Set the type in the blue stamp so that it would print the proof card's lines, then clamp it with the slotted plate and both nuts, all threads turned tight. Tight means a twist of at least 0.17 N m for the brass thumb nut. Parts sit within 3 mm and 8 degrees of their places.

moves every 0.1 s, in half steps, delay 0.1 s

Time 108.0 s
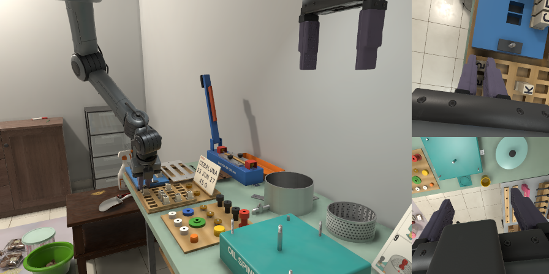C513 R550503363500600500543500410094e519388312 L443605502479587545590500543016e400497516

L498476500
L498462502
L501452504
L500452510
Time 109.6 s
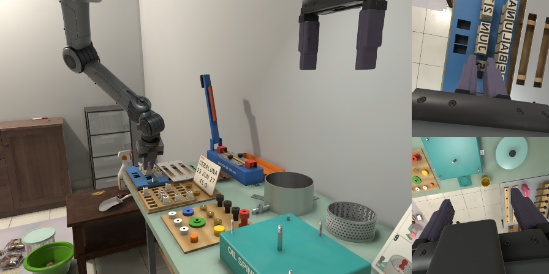C513 R550503363500600500543500410094e519388312 L442597530478587545590500543016e390489525

L500504500
hold
hold
hold
L500504498
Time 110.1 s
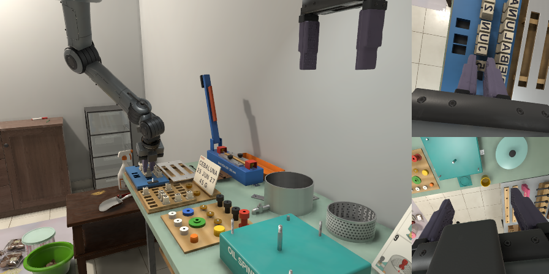C513 R550503363500600500543500410094e519388312 L442599530479587545590500543016e391490525

L500508498
L502510498
L502510500
L500508500
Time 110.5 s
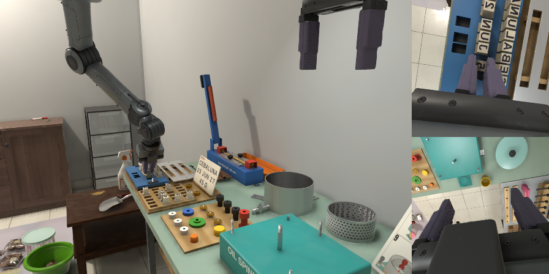C513 R550503363500600500543500410094e519388312 L442601530479587545590500543016e392490525

L500506500
L500504500
L500504500500500500511
hold
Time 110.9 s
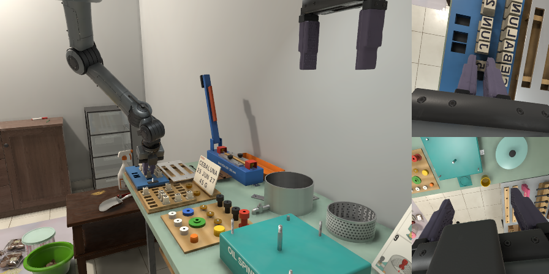C513 R550503363500600500543500410094e519388312 L442602530479587545590500543016e393491524

hold
hold
hold
hold
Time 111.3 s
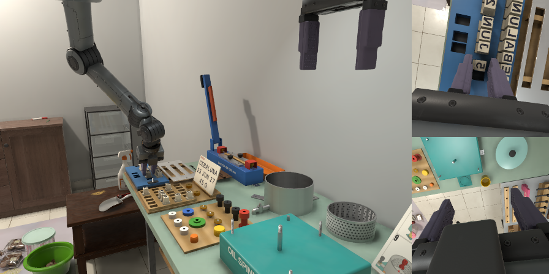C513 R550503363500600500543500410094e519388312 L442602530479587545590500543027e393491524

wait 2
L500484500
L502470498
L506470489
L512478471
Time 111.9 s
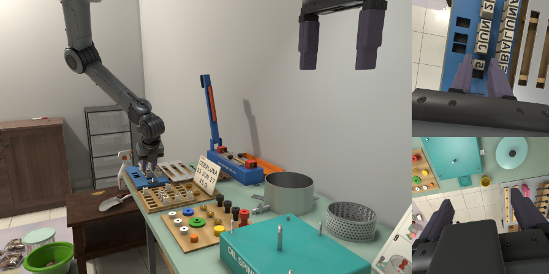C513 R550503363500600500543500410094e519388312 L442598530479587545590500543027e391490525

L525486444
L536490421
L543496411
L543500411
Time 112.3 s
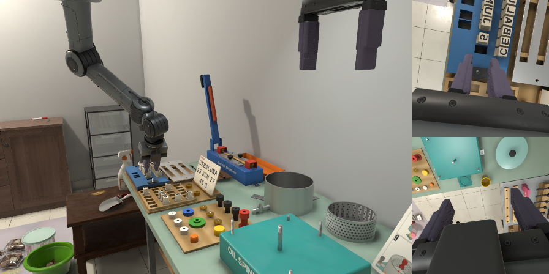C513 R550503363500600500543500410094e519388312 L449595516479587545590500543027e393493522

L541500412
L539502414
L535514423
L530526437
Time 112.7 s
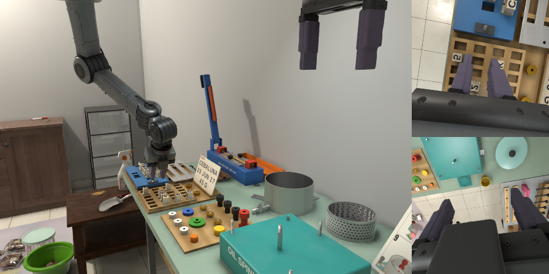C513 R550503363500600500543500410094e519388312 L457596497479587545590500543027e403499513

L518526459
L510520479
L503512495
hold
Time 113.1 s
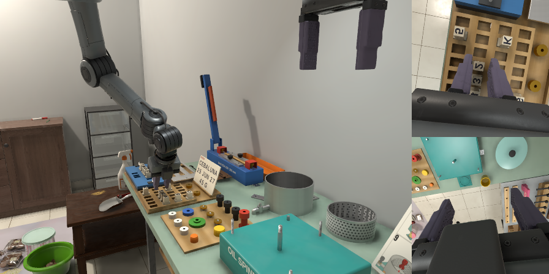C513 R550503363500600500543500410094e519388312 L461601489479586545590500543027e411502506

L498500500
hold
hold
hold
L500510500
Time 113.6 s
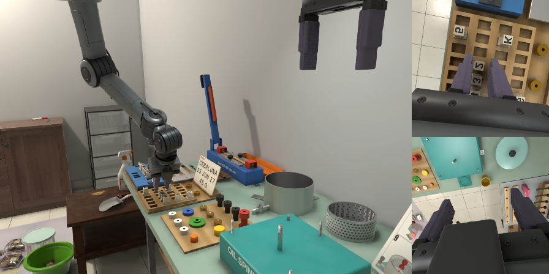C513 R550503363500600500543500410094e519388312 L461601489479587545590500543027e411502506

L500522500
L502522500
L500514498
L500508498
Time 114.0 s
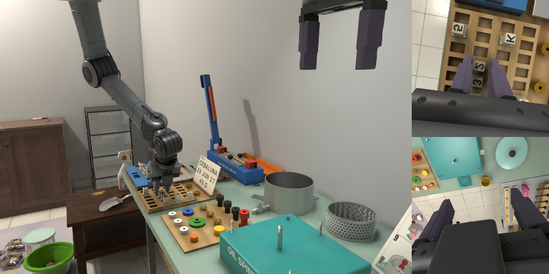C513 R550503363500600500543500410094e519388312 L461604489479587545590500543027e413502505

L500502500
hold
L500500502500500500483
hold
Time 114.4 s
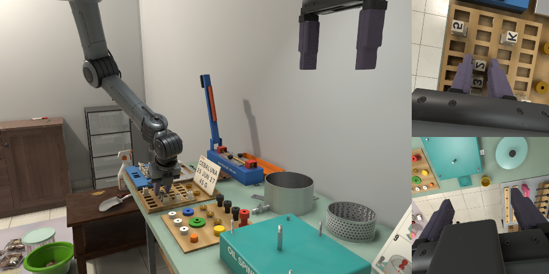C513 R550503363500600500543500410094e519388312 L461605489479587545590500543027e414502504

L500500500
hold
hold
hold
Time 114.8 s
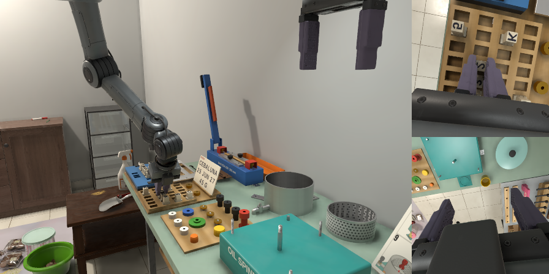C513 R550503363500600500543500410094e519388312 L461605489479587545590500543016e414502504

L500498500
L500488500
L500476500
L500462500
L498452502
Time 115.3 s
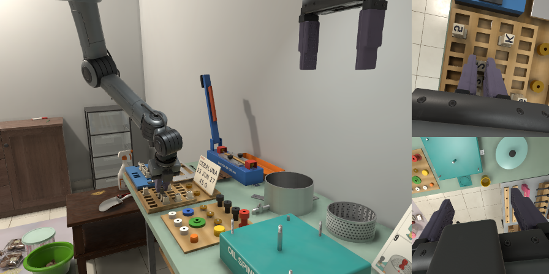C513 R550503363500600500543500410094e519388312 L461601489479587545590500543016e412502505

L495452513
L489460525
L477476548
L467488568
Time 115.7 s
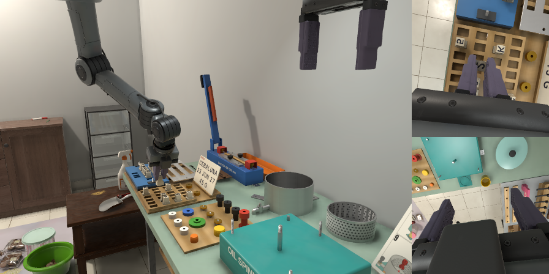C513 R550503363500600500543500410094e519388312 L459592493479587545590500543016e406500510

L463496577
L465500577
L467500576
L467500574
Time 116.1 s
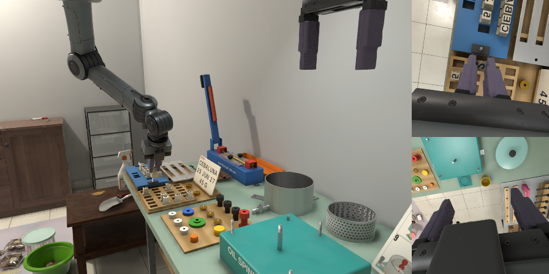C513 R550503363500600500543500410094e519388312 L451591510479587545590500543016e396495518

L469506566
L473514555
L482524541
L489530525
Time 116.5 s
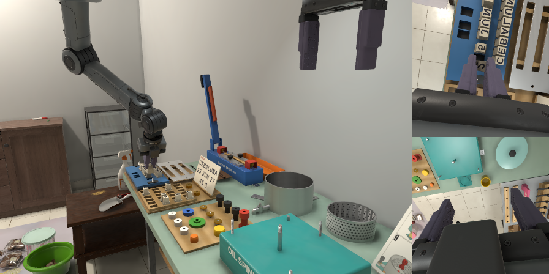C513 R550503363500600500543500410094e519388312 L445593523479587545590500543016e390491523

L496528511
L499522504
L500512502
hold
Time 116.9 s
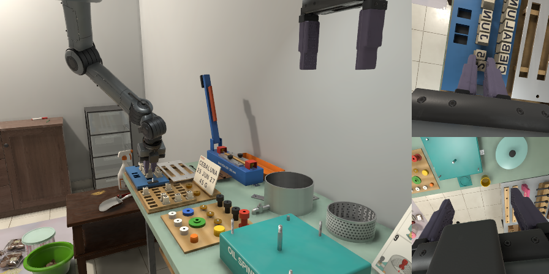C513 R550503363500600500543500410094e519388312 L444599526479587545590500543016e392491524

hold
L500500498
L500504498
L500510498
L500510500
L500508500
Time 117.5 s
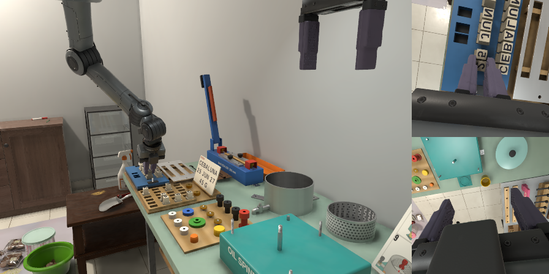C513 R550503363500600500543500410094e519388312 L444600526479587545590500543016e393491523

L500508500
L500508500
L500506500
L500504500500500500511
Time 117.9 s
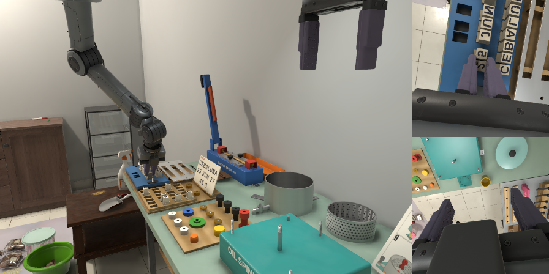C513 R550503363500600500543500410094e519388312 L444602526479587545590500543016e394492523

hold
hold
hold
hold
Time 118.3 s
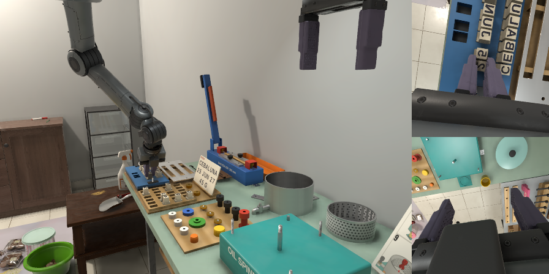C513 R550503363500600500543500410094e519388312 L444602526479587545590500543017e395492523

hold
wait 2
L500484500
L502470498
L508470490
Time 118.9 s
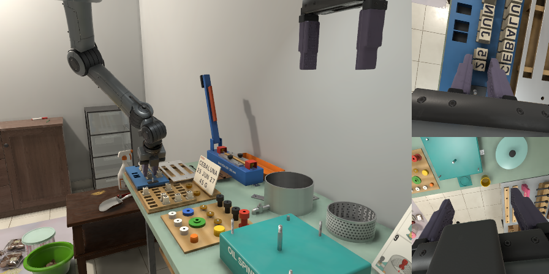C513 R550503363500600500543500410094e519388312 L444601526479587545590500543027e394492523

L524478477
L546486456
L565490439
L573494431
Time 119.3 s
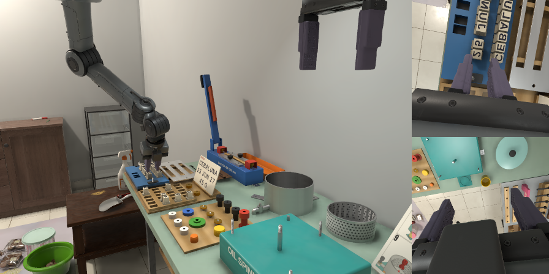C513 R549503363500600500543500410094e519388312 L449596520479587545591500543027e394493521

L573498429
L571500432
L571500432
L573500431
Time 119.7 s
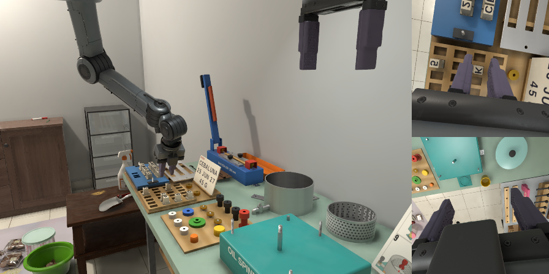C513 R550503363500600500543500410094e519388312 L465595505479587545590500543027e408499512

L571502432
L563514440
L551526450
L532526469
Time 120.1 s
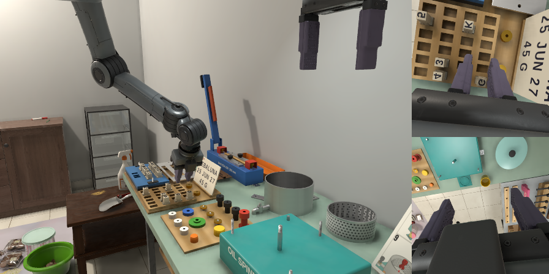C513 R550503363500600500543500410094e519388312 L481596491479587545591500543027e424502501

L515520485
L503512497
hold
hold
